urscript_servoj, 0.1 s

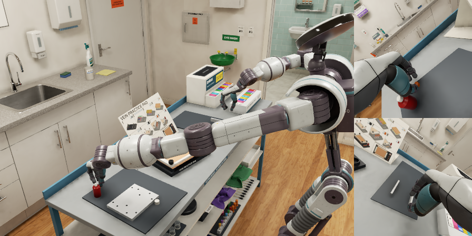R joints 97 71 -94 128 -135 66 -109, 599 -280 164, 0 1 -100, 100 -5 0, 24, tips 21 35 153, 30 80 155, 6 80 154. L joints 91 44 -96 27 131 -41 -49, 910 621 53, 7 -2 -100, -97 25 -7, 20, tips 21 -38 154, 34 -78 155, 9 -78 155. Torso joints 530. Base. Camera -115 1495 1023, 48 -76 -44, -85 -52 -3
servoj([1.6926, 1.2344, -1.6472, 2.2417, -2.3482, 1.1596, -1.8998]) # right
rq_move(203) # right
set_thumb([0.021, 0.035, 0.153]) # right
set_index([0.030, 0.080, 0.155]) # right
set_middle([0.006, 0.080, 0.154]) # right
servoj([1.5859, 0.7616, -1.6744, 0.4794, 2.2789, -0.7215, -0.8598]) # left
rq_move(212) # left
set_thumb([0.021, -0.038, 0.154]) # left
set_index([0.034, -0.078, 0.155]) # left
set_middle([0.009, -0.078, 0.155]) # left
set_torso([0.530])
set_base([0.000, 0.000, 0.0000])

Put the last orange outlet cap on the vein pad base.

rq_move(202) # right
servoj([1.5822, 0.7609, -1.6724, 0.4790, 2.2797, -0.7192, -0.8620]) # left
set_base([0.000, 0.000, 0.0001])
